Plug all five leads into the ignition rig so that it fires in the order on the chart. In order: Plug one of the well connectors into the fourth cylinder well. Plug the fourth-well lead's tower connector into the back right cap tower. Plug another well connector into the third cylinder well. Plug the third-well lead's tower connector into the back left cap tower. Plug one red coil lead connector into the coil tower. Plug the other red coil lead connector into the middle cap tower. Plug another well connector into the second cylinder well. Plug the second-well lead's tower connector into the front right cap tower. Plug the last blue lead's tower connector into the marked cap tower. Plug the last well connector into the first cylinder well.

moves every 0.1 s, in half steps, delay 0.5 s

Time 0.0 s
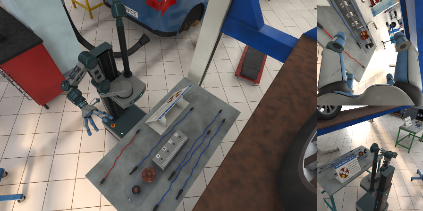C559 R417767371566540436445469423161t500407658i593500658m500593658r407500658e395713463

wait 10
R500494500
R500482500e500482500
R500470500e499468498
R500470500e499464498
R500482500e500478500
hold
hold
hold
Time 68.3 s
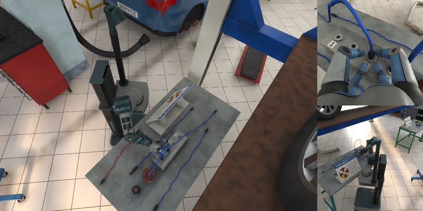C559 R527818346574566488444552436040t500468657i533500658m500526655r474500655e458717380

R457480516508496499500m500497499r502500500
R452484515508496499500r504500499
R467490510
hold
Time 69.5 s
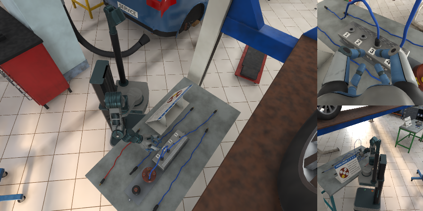C559 R511812351576565497449556435045t500469657i531500658m500532657r468500658e445714387

R565396538483490500500
R572398542481488500500
R576410539473484501500
R579426536465478502500
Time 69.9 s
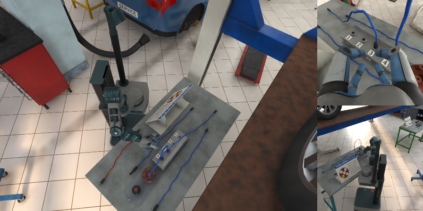C559 R511803351576565496450554432045t500469657i531500658m500532657r468500658e444711393

R582444532459474504500
R578456529455472504500
R576466528451472505500
R574474529451470507500e503504503
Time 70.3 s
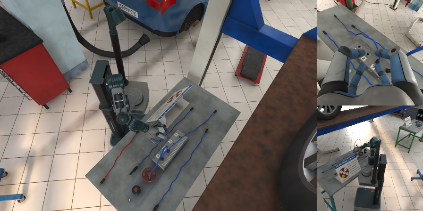C559 R525781360576565493456543421045t500469657i531500658m500532657r468500658e446707413

R574482529451468507500
R573486527450468509500
R572490529450468509500
R573492531453466511500
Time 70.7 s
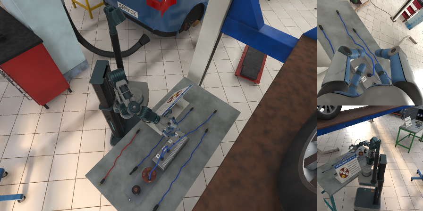C559 R542770366576564487472514405045t500469657i531500658m500532657r468500658e448707423

R568494531453464511500
R569496533453464511500
R570498534455462512500
R569502537457460511500
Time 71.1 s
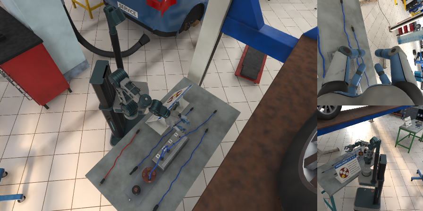C559 R557766372575563482496478403045t500469657i531500658m500532657r468500658e450708422

R567502538457460511500
R565502538459458510500
R564504541461456510500
R564506541463454509500
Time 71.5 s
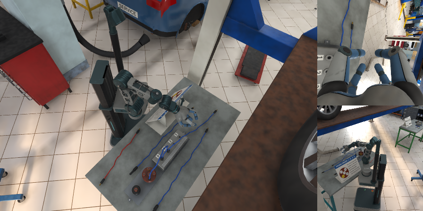C559 R572765379575563481523447418045t500469657i531500658m500532657r468500658e457708419

R562506544462454507500
R561508546464454506500
R560510549468452505500
R557510547469450503500
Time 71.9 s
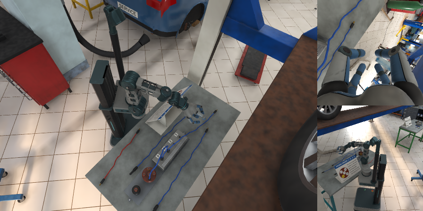C559 R586765387575564485549429449045t500469657i531500658m500532657r468500658e468707416

R556512550469448503500
R555514553470448500500
R556518554473448497500
R555520553475448496500
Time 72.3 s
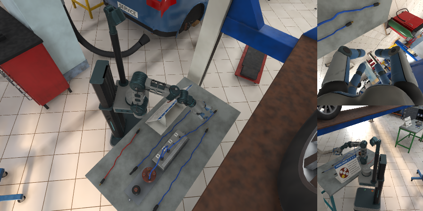C559 R600767397575565493565424489045t500469657i531500658m500532657r468500658e481706415

R554524555476448494500
R553528558478448491500
R551534558479448488500
R550540556481448488500
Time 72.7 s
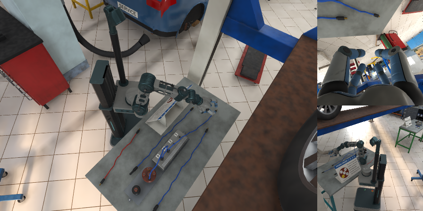C559 R612770408574566507562428531045t500469657i531500658m500532657r468500658e493708413

R550550556483450487500e572544487
R549562555484454485500
R547584547489464487500
R546606541492474490500
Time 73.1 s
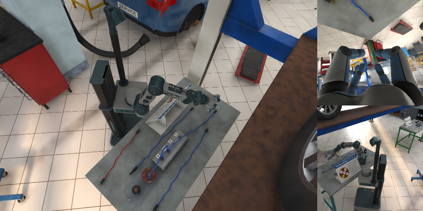C559 R623775421571566524540434563045t500469657i531500658m500532657r468500658e507711412

R543624531495484491500
R540626522495490493500
R531612514497494497500
R522590507499496498500
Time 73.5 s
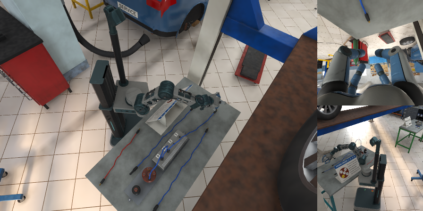C559 R634787433566563540508441580045t500469657i531500658m500532657r468500658e523720409

R511566496499498498500
R502546489
R500524489
R499508496
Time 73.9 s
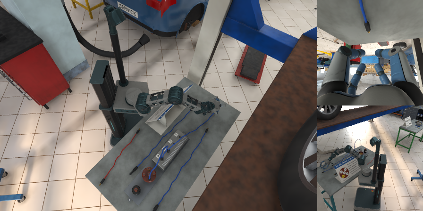C559 R643812439564562546495444583045t500469657i531500658m500532657r468500658e540734410

hold
R500500500
R500502500
R499510498500504500500
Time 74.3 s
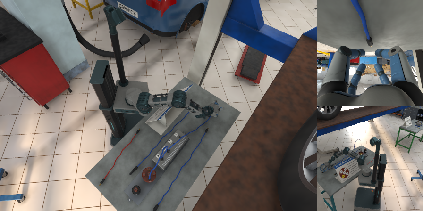C559 R645825439563562547493445583045t500469657i531500658m500532657r468500658e547744409

R499518498502506499500
R499528498
R500532500
R500530500
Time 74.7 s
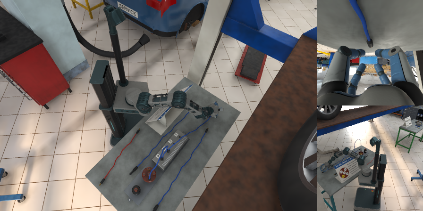C559 R645826438564562546493445583045t500469657i531500658m500532657r468500658e547745408

R500522500
R500512500
hold
hold
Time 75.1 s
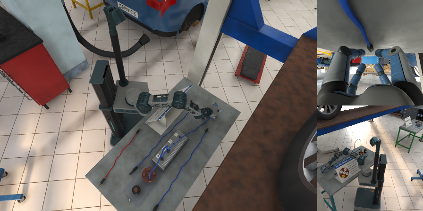C559 R645830438565561545495444583045t500469657i531500658m500532657r468500658e548747409

R500506500t500511500i489500500m500488500r513500499
R500508500
R500508500t500511500i489500500m500488500r512500500
R500506500t500504498i493500497m500493497r507500497
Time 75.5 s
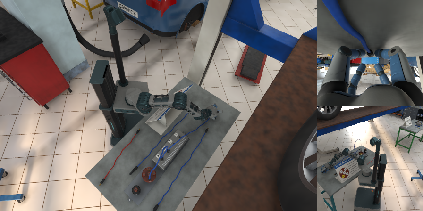C559 R645833438565561545495444583044t500470657i530500657m500532657r468500658e549749408

Rt500514491i478500486m500480487r520500487
R500508500t500522484i466500475m500470477r530500477
Rt500523486i466500476
Rt500523487i465500475m500478484r521500484
Rt500522487m500478484r521500484
